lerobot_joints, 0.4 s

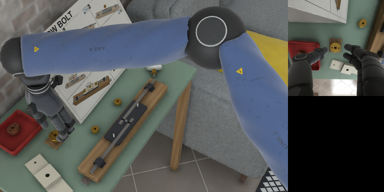R joints -56 135 34 69 -70 34 -52, 856 -642 63, -3 2 -100, -94 34 3, 48, tips 0 -36 177, 15 34 178, -15 34 178. Torso joints 448. Base. Camera 466 -67 992, 12 -62 -77, -98 -19 0
{"j1.pos": -56.0, "j2.pos": 135.5, "j3.pos": 33.6, "j4.pos": 69.0, "j5.pos": -70.3, "j6.pos": 33.8, "j7.pos": -52.0, "grip.pos": 31, "thumb_x.pos": 0.0, "thumb_y.pos": -36.1, "thumb_z.pos": 176.6, "index_x.pos": 15.2, "index_y.pos": 34.4, "index_z.pos": 178.5, "middle_x.pos": -15.2, "middle_y.pos": 34.2, "middle_z.pos": 178.4, "t1.pos": 448.2, "forward.pos": 0.0, "left.pos": 0.0, "turn_left.pos": 0.0}

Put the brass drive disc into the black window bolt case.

{"j1.pos": -58.1, "j2.pos": 135.2, "j3.pos": 33.8, "j4.pos": 69.1, "j5.pos": -68.2, "j6.pos": 33.0, "j7.pos": -50.2, "grip.pos": 31, "thumb_x.pos": 0.0, "thumb_y.pos": -36.2, "thumb_z.pos": 176.6, "index_x.pos": 15.2, "index_y.pos": 34.4, "index_z.pos": 178.4, "middle_x.pos": -15.2, "middle_y.pos": 34.2, "middle_z.pos": 178.4, "t1.pos": 448.3, "forward.pos": 0.1, "left.pos": 0.1, "turn_left.pos": 0.0}
